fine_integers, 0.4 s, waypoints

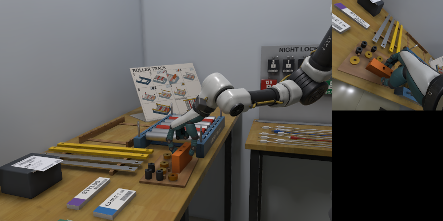R 377 -451 56, 0 0 -100, 74 -67 0, 37, tips 15 21 124, 24 73 126, 6 73 125, -10 40 66, -22 39 60. Base. Camera 688 334 380, -31 -92 -22, -95 32 -4
37664,-45142,5648,-28704,-12708,35,3717,1515,2061,12419,2386,7258,12554,634,7299,12533,-998,3989,6588,-2152,3926,5965,0,0,0

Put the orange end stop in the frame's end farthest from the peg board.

37656,-45165,5626,-28714,-12713,31,1416,1515,3161,12419,2386,5958,12554,634,6099,12533,-999,3992,6603,-2119,3921,5897,2,6,1
